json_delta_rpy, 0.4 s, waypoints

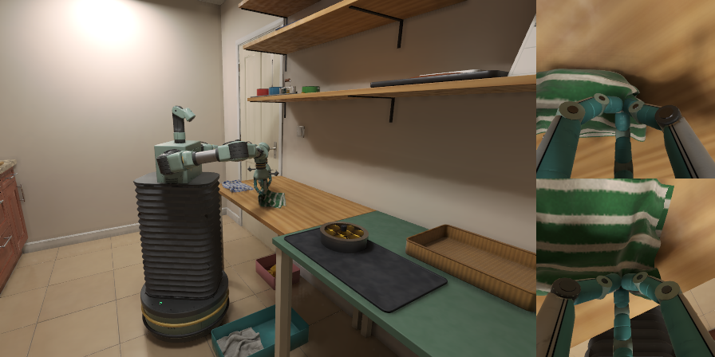R 497 21 72, 6 0 -100, -50 -87 -3, 3, tips 0 -14 143, 6 -1 145, -8 -1 145. L 497 178 71, 6 0 -100, -50 86 -3, 2, tips 0 3 146, 10 -7 143, -8 -9 146. Base. Camera 632 -1552 546, -6 97 -24, 100 7 1

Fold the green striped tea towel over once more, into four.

{"right": {"position": {"x": -24.9, "y": 0.2, "z": -31.7}, "rotation": {"roll": -0.1, "pitch": 2.1, "yaw": 0.0}, "grip": 0.11, "thumb": {"thumb_x": 0.0, "thumb_y": 14.3, "thumb_z": -7.9}, "index": {"index_x": -26.2, "index_y": -10.6, "index_z": -20.3}, "middle": {"middle_x": 27.4, "middle_y": -10.5, "middle_z": -21.0}}, "left": {"position": {"x": -24.6, "y": 0.1, "z": -31.0}, "rotation": {"roll": 0.2, "pitch": 2.0, "yaw": 0.0}, "grip": 0.13, "thumb": {"thumb_x": 0.0, "thumb_y": -22.3, "thumb_z": -15.2}, "index": {"index_x": -20.1, "index_y": 12.5, "index_z": -14.9}, "middle": {"middle_x": 27.8, "middle_y": 20.3, "middle_z": -23.0}}}
